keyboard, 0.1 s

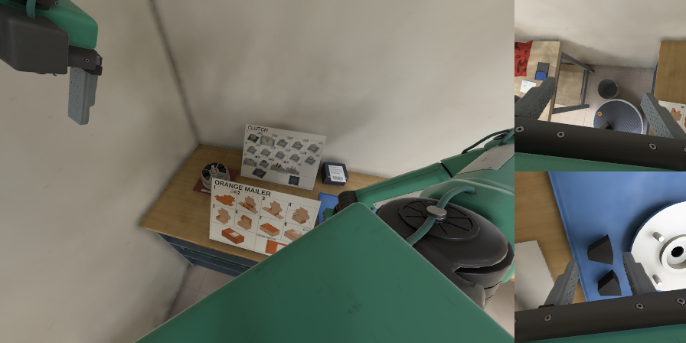R 322 730 308, 0 100 0, 97 0 -25, 56. L -250 96 154, -56 80 -21, 25 40 88, 110. Base. Head -30 49. Camera 794, 0 75 66, 100 0 0

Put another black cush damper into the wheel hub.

R> f5 w1 x6
